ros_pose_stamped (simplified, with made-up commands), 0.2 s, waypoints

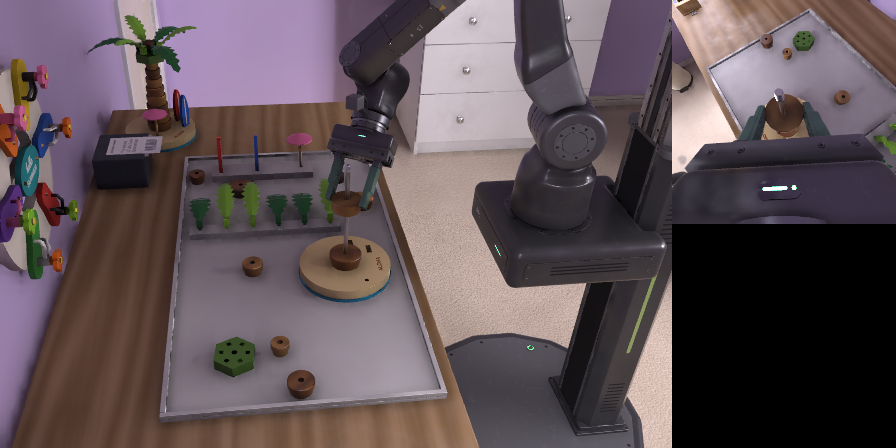R 465 63 171, 35 61 -71, 87 -50 0, 52. Base. Camera 625 1091 838, -11 -81 -57, -99 12 2
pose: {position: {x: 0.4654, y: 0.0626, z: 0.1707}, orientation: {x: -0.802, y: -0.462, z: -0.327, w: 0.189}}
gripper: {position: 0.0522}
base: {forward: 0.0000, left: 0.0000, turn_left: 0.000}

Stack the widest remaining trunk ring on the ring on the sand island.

pose: {position: {x: 0.4655, y: 0.0622, z: 0.1221}, orientation: {x: -0.803, y: -0.462, z: -0.327, w: 0.189}}
gripper: {position: 0.0423}
base: {forward: -0.0001, left: 0.0001, turn_left: 0.000}
